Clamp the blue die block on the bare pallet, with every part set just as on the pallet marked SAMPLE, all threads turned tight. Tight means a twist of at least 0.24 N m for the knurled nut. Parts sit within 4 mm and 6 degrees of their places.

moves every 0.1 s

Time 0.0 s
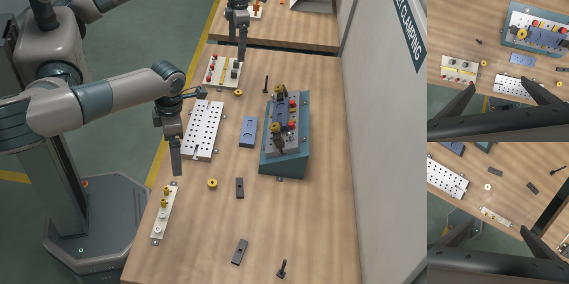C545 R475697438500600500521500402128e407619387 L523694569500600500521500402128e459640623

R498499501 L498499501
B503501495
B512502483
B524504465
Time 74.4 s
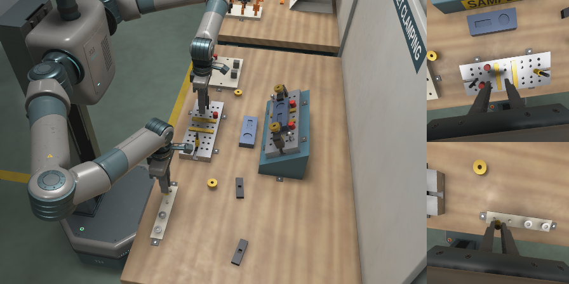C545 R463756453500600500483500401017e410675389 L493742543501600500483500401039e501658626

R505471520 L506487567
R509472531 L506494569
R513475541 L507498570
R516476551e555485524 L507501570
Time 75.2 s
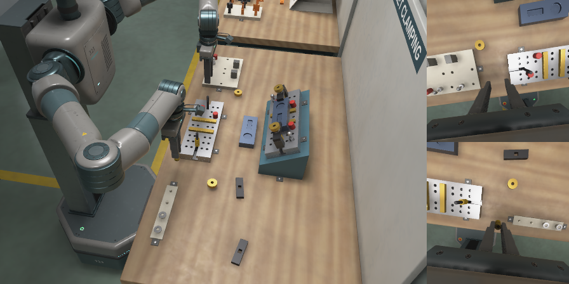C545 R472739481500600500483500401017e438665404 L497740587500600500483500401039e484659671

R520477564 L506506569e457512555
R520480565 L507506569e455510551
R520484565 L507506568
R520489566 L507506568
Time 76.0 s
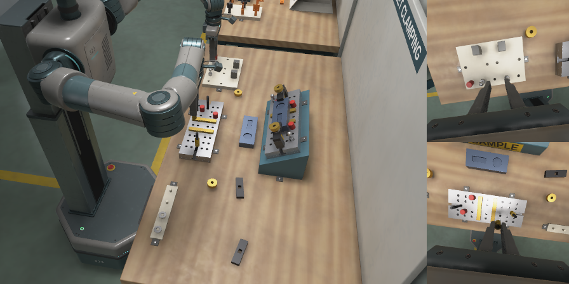C545 R486731524499600499483499401017e471657441 L502745632500600499483499401039e452668701

R521495566 L506506558
R520495564 L504508550
R519496561 L503510542
R517499553 L502514530
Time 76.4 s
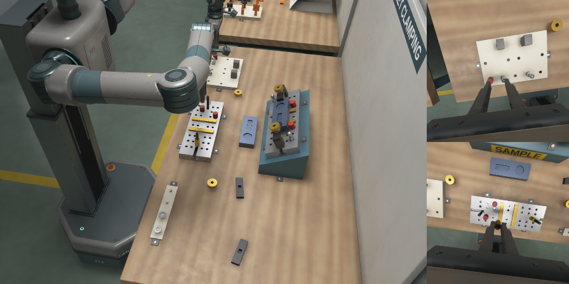C545 R493729546499600499483499401017e479657463 L504747650500600499483499401039e440671707

R514503544 L501516519
R510510531 L500512509
R506514520 L500506503
R502512510
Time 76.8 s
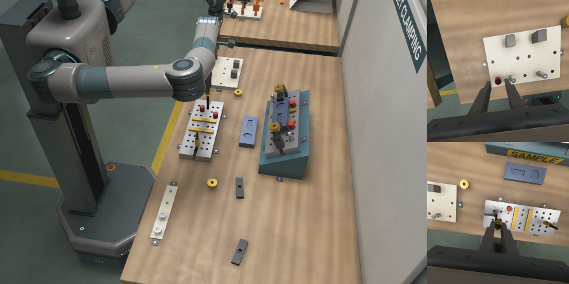C545 R497732559499600500483499401017e482659475 L504752655500600500483500401039e438673708

hold
hold
hold
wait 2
L499499498
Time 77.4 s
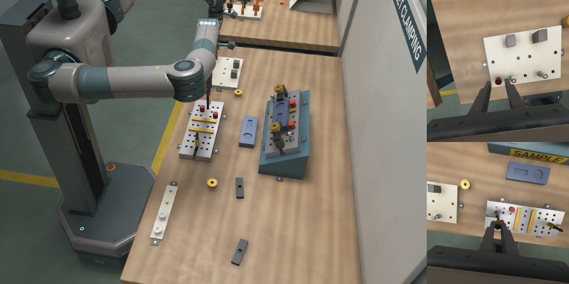C545 R497734560500600500483500401017e482660476 L504752655500600500483500401039e438673708

R498499497 L498498497
hold
hold
hold
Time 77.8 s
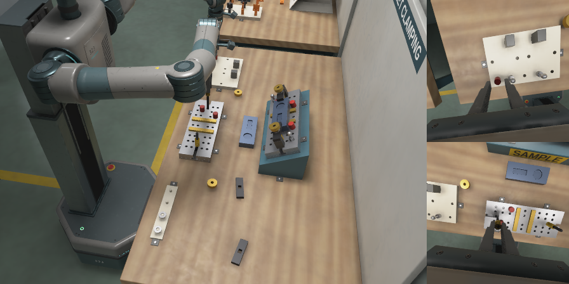C545 R497734559500600500483500401017e482660475 L504752655500600500483500401039e438673708

L499499499
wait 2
R499502500
R499504500
R499506500
R498505500
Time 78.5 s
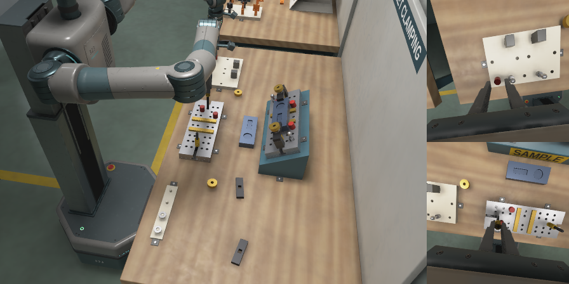C545 R497735560500600500483500401017e482661476 L504752655500600500483500401039e438673708

R498504500
R498504499
R499503499
hold
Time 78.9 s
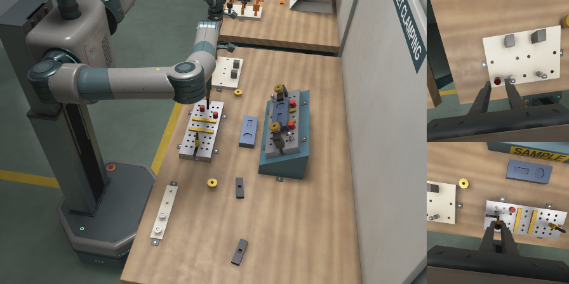C545 R497737560500600500483500401017e483662476 L504752655500600500483500401039e438673708

hold
hold
R499505499
R499512499
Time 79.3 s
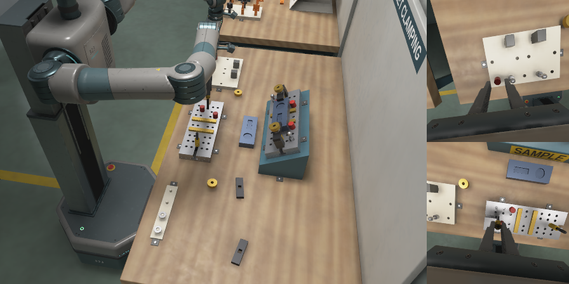C545 R497737560500600500483500401017e483662476 L504752655500600500483500401039e438673708

R498520499e502511504
R499524499e502513504
R498525499
R499526499
